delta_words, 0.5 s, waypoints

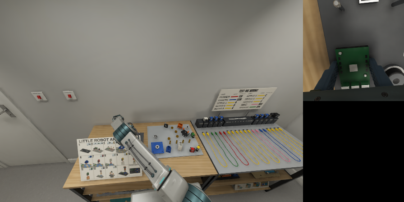R -283 833 607, 0 100 0, 3 0 -100, 55. Base. Camera 857, 0 57 82, 100 0 0

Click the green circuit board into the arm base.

R up 5 tipaway 0 open 15 B501500500
